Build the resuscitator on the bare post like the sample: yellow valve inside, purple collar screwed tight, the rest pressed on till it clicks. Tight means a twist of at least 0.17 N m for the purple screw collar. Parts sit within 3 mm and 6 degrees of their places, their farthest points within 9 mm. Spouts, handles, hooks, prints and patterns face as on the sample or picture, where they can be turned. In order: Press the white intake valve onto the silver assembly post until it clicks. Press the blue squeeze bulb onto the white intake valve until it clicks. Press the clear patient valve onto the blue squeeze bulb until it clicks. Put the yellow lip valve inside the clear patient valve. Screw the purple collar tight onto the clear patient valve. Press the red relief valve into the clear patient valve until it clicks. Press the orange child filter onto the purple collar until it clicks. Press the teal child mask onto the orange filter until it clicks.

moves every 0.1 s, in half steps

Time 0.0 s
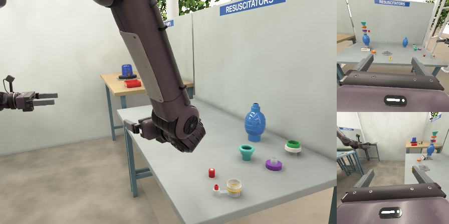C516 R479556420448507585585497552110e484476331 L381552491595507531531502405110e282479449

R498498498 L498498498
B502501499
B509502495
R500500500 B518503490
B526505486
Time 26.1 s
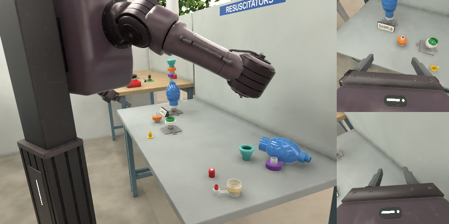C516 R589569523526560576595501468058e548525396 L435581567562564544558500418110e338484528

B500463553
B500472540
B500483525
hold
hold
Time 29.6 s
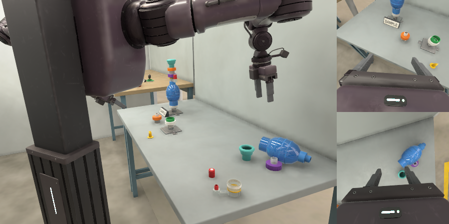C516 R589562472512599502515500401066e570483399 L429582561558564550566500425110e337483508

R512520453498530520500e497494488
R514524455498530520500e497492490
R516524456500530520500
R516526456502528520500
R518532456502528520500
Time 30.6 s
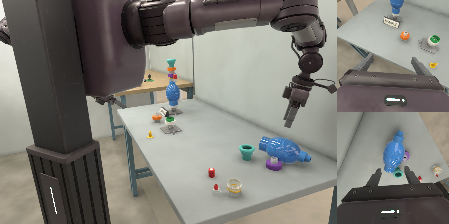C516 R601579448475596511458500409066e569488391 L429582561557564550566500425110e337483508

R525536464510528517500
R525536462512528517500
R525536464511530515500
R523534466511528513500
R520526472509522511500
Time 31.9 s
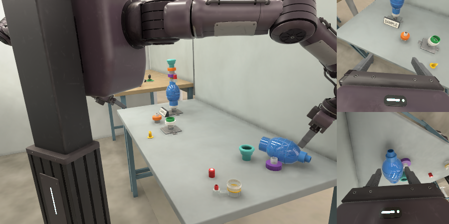C516 R610592437465588533432500427066e569494391 L429582561557564551566500425110e337483508

hold
hold
R498500500500502500500
R498516500
R500534500502500502500
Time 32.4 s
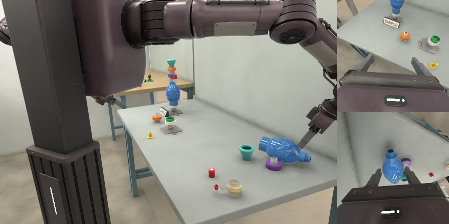C516 R609593437466588533431500428066e569494391 L429582561557564551566500425110e337483508

R500542500
R502544502502500502500
R502540502
R500534500
R498528498
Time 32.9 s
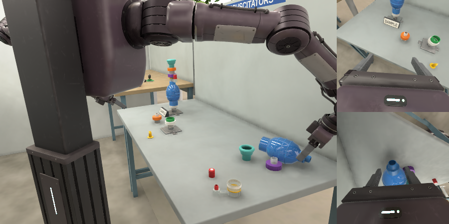C516 R610605438464587534431500427066e570501398 L429582561557564551566500425110e337483508

R498524498
R498512500
hold
R498498498
R498498498500500500460
R498498498500500500460
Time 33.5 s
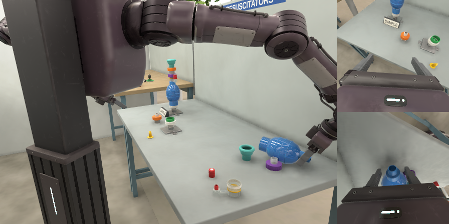C516 R610608438464587534431500427066e570503399 L429582561557564550566500425110e337483508

R498498500500500500460
hold
hold
R498498498500500500460
R498498498500500500461
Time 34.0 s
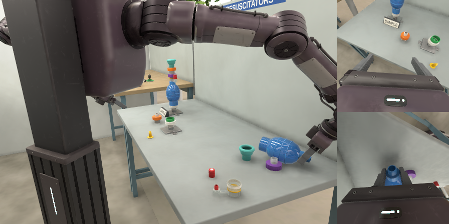C516 R610608438464587534431500427037e570503400 L429582561557564550566500425110e337483508

hold
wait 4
R496468498
R498436498
R498408500
R496394500
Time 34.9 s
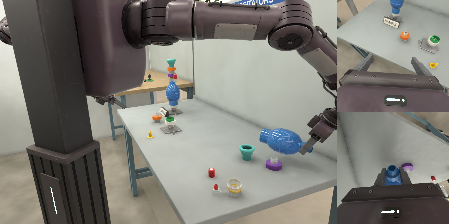C516 R610594438464587534431500428037e569494392 L429582561557564551566500425110e337483508

R494388505500498500500
R489396509498492498500
R480428520491482493500
R473464532489474487500
R469484539488472483500e501482508
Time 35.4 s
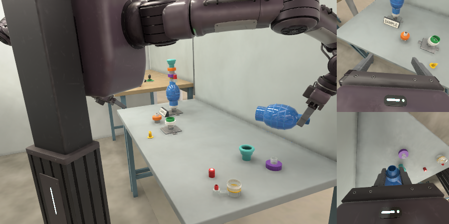C516 R607575442466591525441500419037e569489389 L429582561557564551566500425110e337484508

R469490539488472481500
R471492539490470481500
R473494536490470481500
R473492538492472481500
R471492539494472480500
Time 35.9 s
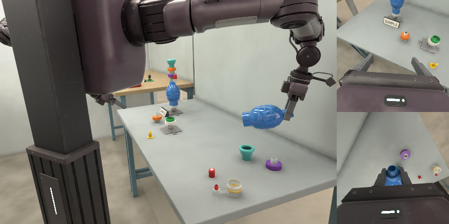C516 R599574453480598507466500406037e569486392 L429582561557564550566500425110e337484508

R473492538494470480500
R473490538496470480500
R473490540496472480500
R473492538498472480500
R471492539500470480500e502488520
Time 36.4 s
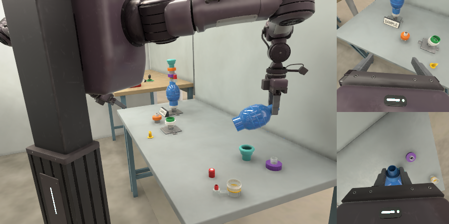C516 R592572464499600500493500400037e570484397 L429582561557564550566500425110e337484508

R471492537500470480500e502488520
R471490537502472478500e502490520
R469492535502472478500e502490520
R467492535504470480500
R467490535504470480500
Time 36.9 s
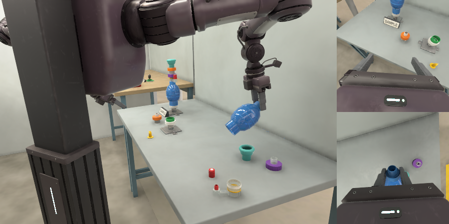C516 R584570475520598505522500402037e570481401 L429582561557564550566500425110e337484508

R465490533506470479500
R465490531508472481500
R463490531508472481500
R460490530508470481500
R460490530511470483500
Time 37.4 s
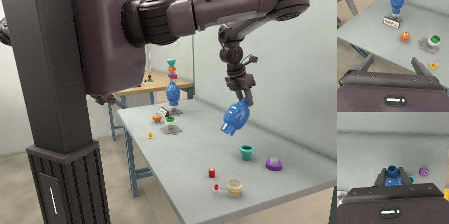C516 R574568484535591519549500413037e571481404 L429582561558564550566500425110e337484508

R458490530513472483500e501498508
R456490528515472483500e501498508
R456490526515470483500e500502500
R454490524515470485500e499506492
R452488524517470486500
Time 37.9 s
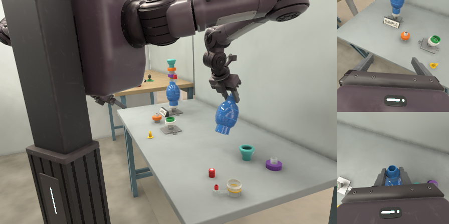C516 R562565493541581542571500430037e571481404 L429582561558564550566500425110e337484508

R452488522517470486500
R450490522517470488500
R448490523517470488500e495528466
R448488521519470490500e494534454
R446488521521470490500e492534455
